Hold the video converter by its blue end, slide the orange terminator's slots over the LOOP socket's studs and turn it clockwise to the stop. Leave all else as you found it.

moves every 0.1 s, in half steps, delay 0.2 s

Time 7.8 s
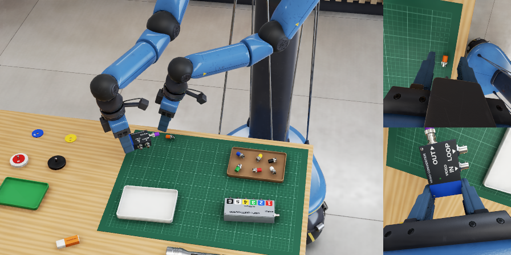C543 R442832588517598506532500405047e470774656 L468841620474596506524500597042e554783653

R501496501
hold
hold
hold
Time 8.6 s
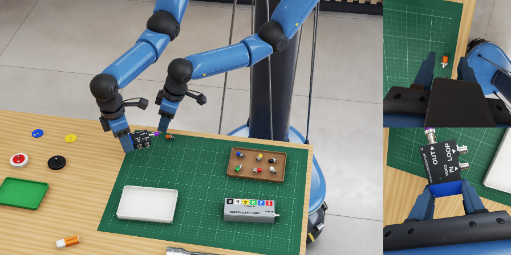C543 R442832588517598506532500405047e470774656 L468843620474596506524500597042e554783653

L501540501
L501528501500500500500
L501518501
L500510500
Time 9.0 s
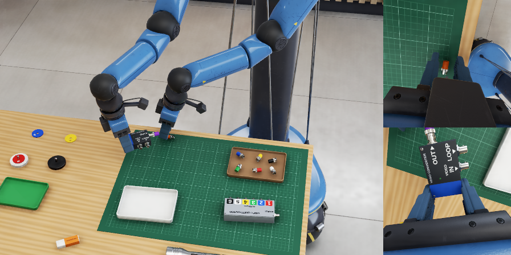C543 R442832588517598506532500405047e470774656 L468852620475597506524500597024e552782653

hold
L500500500
L500500500500500500476
hold
hold
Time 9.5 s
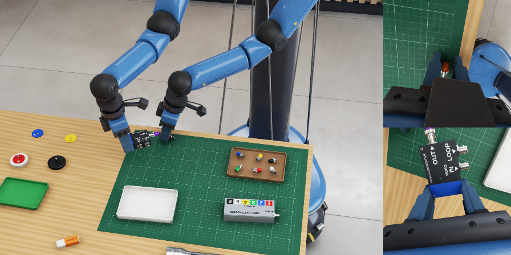C543 R442832588517598506532500405047e470774656 L468854620475597506524500597024e552782652

hold
hold
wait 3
L500488500
L501474501
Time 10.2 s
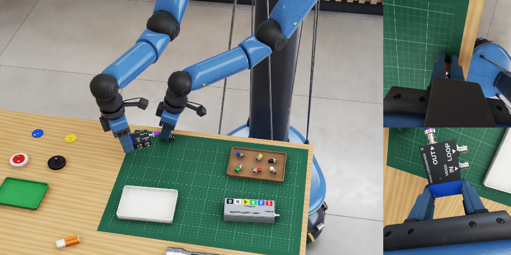C543 R442832588517598506532500405047e470774656 L468854620475597506524500597010e552782652

R506496503500502497500 L501452501501498501500
R513492504497504491500 L499432501501492504500
R530484510492508483500 L497416503506482509500
R546476519489514472500 L494406503508474514500
